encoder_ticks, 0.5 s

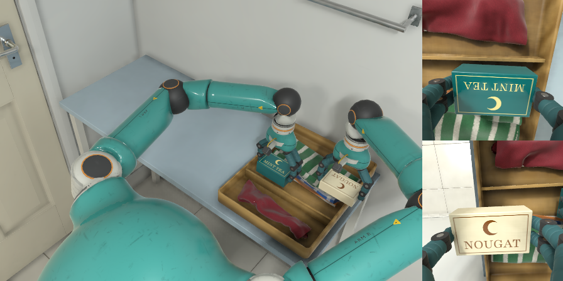R joints 139 61 -98 87 -67 83 142, 572 -151 119, -1 1 -100, 1 100 1, 94, tips 0 -57 145, 12 54 147, -12 54 147. L joints 118 43 -68 85 -89 96 156, 556 36 72, 1 -1 -100, 3 100 -1, 93, tips 0 57 146, 12 -54 147, -12 -54 147. Torso joints 315. Base. Camera -223 -366 966, 56 47 -68, 65 -76 1
3628,2743,931,3042,1282,2997,3667,94,0,-57,145,12,54,147,-12,54,147,3394,2540,1271,3016,1040,3144,3828,93,0,57,146,12,-54,147,-12,-54,147,315,0,0,2048

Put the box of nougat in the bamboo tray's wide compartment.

3629,2743,931,3042,1282,2998,3667,79,0,-38,146,12,39,147,-12,39,147,3370,2536,1260,3022,1020,3120,3829,78,0,38,146,12,-39,147,-12,-39,147,315,0,0,2048
